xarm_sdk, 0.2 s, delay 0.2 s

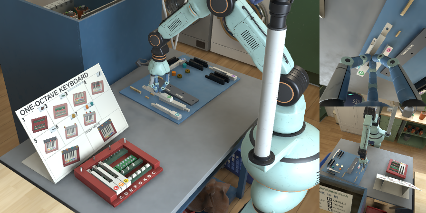R 532 115 109, 1 1 -100, 6 -100 -1, 1, tips 0 -13 146, 6 3 146, -5 3 146. Base. Camera -576 1213 1140, 57 -57 -59, -70 -71 1
arm.set_servo_cartesian([531.8, 115.2, 109.1, -179.4, -0.6, 3.6])
arm.set_gripper_position(6)
arm.move_thumb(0.0, -13.2, 145.6)
arm.move_index(6.0, 3.0, 146.2)
arm.move_middle(-4.9, 3.0, 146.4)
base.move(0.0, 0.0, 0.0)

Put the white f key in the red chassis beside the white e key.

arm.set_servo_cartesian([471.5, 213.2, 108.8, -178.8, 0.0, 3.6])
arm.set_gripper_position(9)
arm.move_thumb(0.0, -2.3, 140.0)
arm.move_index(-9.4, -6.0, 135.8)
arm.move_middle(11.5, -6.1, 135.2)
